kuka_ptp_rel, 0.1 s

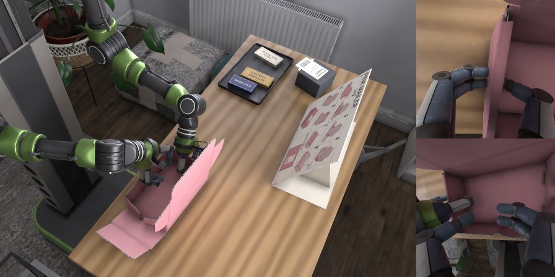R joints -22 -10 104 48 -58 99, 452 18 906, 33 24 -92, -7 -96 -27, 34, tips 0 -26 129, 12 25 131, -12 25 130. L joints -3 -3 88 42 -75 77, 489 129 818, 25 -2 -97, -5 -100 0, 4, tips 0 19 128, 12 -3 127, -12 -3 128. Torso joints 732. Base. Camera 850 -450 1900, -28 53 -80, 86 51 3

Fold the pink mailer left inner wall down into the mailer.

R: PTP_REL {A1 -4.18, A2 -0.02, A3 -1.00, A4 -0.80, A5 6.04, A6 0.99}
R: GRIP(35.1)
L: PTP_REL {A1 0.14, A2 1.00, A3 -0.79, A4 -0.02, A5 -1.63, A6 1.23}
L: GRIP(0.0)
